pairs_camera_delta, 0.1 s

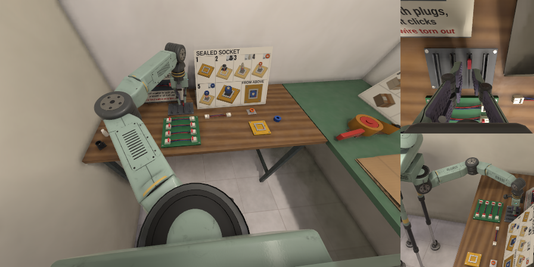R -104 -192 761, 1 62 79, 100 -8 5, 17. Base. Camera 1326, 0 -61 -79

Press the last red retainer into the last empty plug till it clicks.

position x=+4 y=+6 z=+22 rotation rx=+0.8 ry=-0.2 rz=+0.1 | base forward=+0 left=+0 turn_left=+0.0
